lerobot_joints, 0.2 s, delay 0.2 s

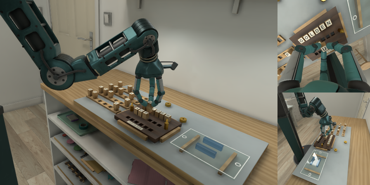R joints 73 20 104 32 -101 123, 243 -402 112, -7 -10 -99, -99 11 6, 18, tips 0 -17 152, 15 9 152, -15 9 152. Torso joints 752. Base. Camera -396 -437 402, 92 11 -37, 14 -99 6
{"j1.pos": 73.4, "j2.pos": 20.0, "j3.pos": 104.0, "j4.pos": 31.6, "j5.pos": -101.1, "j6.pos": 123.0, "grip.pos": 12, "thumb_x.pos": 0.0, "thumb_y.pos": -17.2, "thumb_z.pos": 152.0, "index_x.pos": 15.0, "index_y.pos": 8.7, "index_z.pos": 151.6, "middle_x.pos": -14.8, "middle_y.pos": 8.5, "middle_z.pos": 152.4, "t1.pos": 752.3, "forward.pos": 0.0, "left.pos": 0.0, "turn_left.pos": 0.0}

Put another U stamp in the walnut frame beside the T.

{"j1.pos": 73.9, "j2.pos": 18.6, "j3.pos": 99.5, "j4.pos": 31.1, "j5.pos": -96.0, "j6.pos": 119.4, "grip.pos": 2, "thumb_x.pos": 0.0, "thumb_y.pos": -10.1, "thumb_z.pos": 149.3, "index_x.pos": 7.7, "index_y.pos": 4.5, "index_z.pos": 148.4, "middle_x.pos": -5.7, "middle_y.pos": 2.5, "middle_z.pos": 148.3, "t1.pos": 752.3, "forward.pos": 0.0, "left.pos": 0.0, "turn_left.pos": 0.0}
